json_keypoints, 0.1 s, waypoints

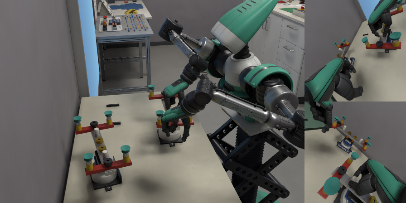R 413 97 169, 4 2 -100, 100 0 4, 0, tips 21 35 123, 16 57 125, 7 45 63, -10 43 56, -22 42 50. L 476 311 195, 0 0 -100, -65 76 0, 29, tips 16 -16 124, 15 -77 125, 6 -44 74, -10 -40 66, -21 -39 59. Base. Camera 788 1196 786, -23 -87 -44, -96 27 -3
{"right": {"points": [408.1, 94.1, 288.6, 402.7, 96.7, 168.3, 423.2, 96.7, 169.2], "thumb": [20.9, 35.5, 123.5], "index": [15.9, 57.3, 125.0], "middle": [6.9, 44.6, 62.7], "ring": [-10.4, 43.2, 55.9], "little": [-22.1, 42.1, 50.4]}, "left": {"points": [476.7, 311.1, 315.3, 460.5, 330.2, 195.4, 492.5, 292.7, 195.2], "thumb": [15.6, -16.3, 123.9], "index": [14.8, -77.4, 125.2], "middle": [6.2, -43.8, 74.1], "ring": [-10.0, -39.6, 65.6], "little": [-21.2, -38.7, 59.4]}, "base": [0.0, 0.0, 0.000]}

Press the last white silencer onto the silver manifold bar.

{"right": {"points": [408.4, 94.0, 279.8, 403.0, 96.3, 159.6, 423.0, 96.3, 160.3], "thumb": [19.0, 64.5, 109.5], "index": [22.9, 25.6, 107.1], "middle": [6.9, 44.6, 62.6], "ring": [-10.7, 42.7, 55.5], "little": [-21.7, 42.0, 50.3]}, "left": {"points": [477.1, 311.2, 315.2, 461.0, 330.2, 195.2, 493.0, 292.5, 195.2], "thumb": [15.3, -15.7, 123.8], "index": [15.3, -78.1, 125.2], "middle": [6.3, -43.7, 73.7], "ring": [-10.1, -39.8, 65.1], "little": [-20.8, -38.6, 59.4]}, "base": [-0.4, -0.5, 0.000]}
